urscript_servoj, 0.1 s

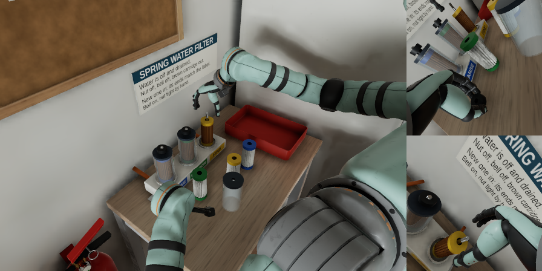R joints 68 17 -40 79 65 -97 63, 586 21 183, -1 0 -100, 93 38 -1, 70, tips 12 -2 105, 18 80 105, 3 81 105. L joints 4 46 -15 128 59 -83 39, 386 245 40, 0 0 -100, -92 39 0, 21, tips 14 -23 104, 19 -56 105, 4 -58 104. Torso joints 281. Base. Camera -13 420 670, 65 -42 -64, -55 -84 -1
servoj([1.1884, 0.3000, -0.6982, 1.3727, 1.1361, -1.6892, 1.0932]) # right
rq_move(34) # right
set_thumb([0.012, -0.002, 0.105]) # right
set_index([0.018, 0.080, 0.105]) # right
set_middle([0.003, 0.081, 0.105]) # right
servoj([0.0679, 0.7964, -0.2584, 2.2278, 1.0345, -1.4410, 0.6830]) # left
rq_move(189) # left
set_thumb([0.014, -0.023, 0.104]) # left
set_index([0.019, -0.056, 0.105]) # left
set_middle([0.004, -0.058, 0.104]) # left
set_torso([0.281])
set_base([0.000, 0.000, 0.0000])

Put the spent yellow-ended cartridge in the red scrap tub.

servoj([1.1813, 0.2993, -0.7037, 1.3660, 1.1147, -1.6665, 1.0833]) # right
set_thumb([0.013, -0.002, 0.105]) # right
rq_move(236) # left
set_thumb([0.015, -0.045, 0.096]) # left
set_index([0.017, -0.041, 0.099]) # left
set_middle([0.004, -0.049, 0.101]) # left
set_base([0.000, 0.000, -0.0003])
